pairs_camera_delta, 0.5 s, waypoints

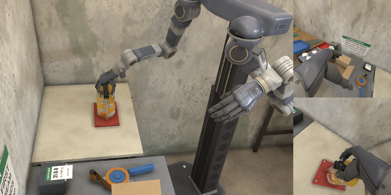R -214 -26 1574, -7 80 59, -100 -4 -6, 41, tips 15 19 125, 23 74 126, 6 75 126, -10 40 63, -21 39 59. L 237 22 980, -69 38 62, 48 -40 78, 96, tips 15 12 123, 21 -106 124, 4 -106 125, -13 -107 122, -28 -104 102. Base. Camera 1132, 7 -80 -59

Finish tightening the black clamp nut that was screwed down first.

R: position x=+0 y=+0 z=+0 rotation rx=+0.0 ry=+0.1 rz=+0.1 grip=-31 thumb thumb_x=+1 thumb_y=+12 thumb_z=+0 index index_x=+0 index_y=-11 index_z=+0 middle middle_x=+0 middle_y=-12 middle_z=+0 ring ring_x=+0 ring_y=+0 ring_z=+2 little little_x=+0 little_y=+1 little_z=+0 | L: position x=+0 y=+0 z=+0 thumb thumb_x=+0 thumb_y=+0 thumb_z=+0 index index_x=+0 index_y=+0 index_z=+0 | base forward=+0 left=+0 turn_left=+0.0
